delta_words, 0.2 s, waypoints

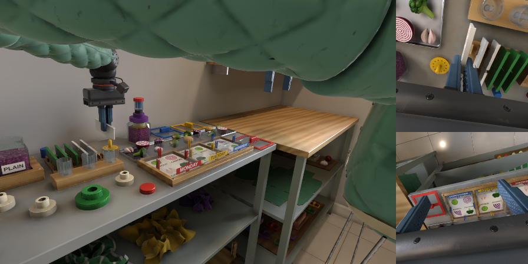R 239 54 686, 0 100 0, -69 0 -73, 110. L -279 213 703, 0 100 0, -71 0 -70, 6. Base. Camera 1164, 2 29 96, 100 -6 0

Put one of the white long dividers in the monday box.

R right 0 L right 49 up 4 near 12 tipaway 0 close 5 B500500500
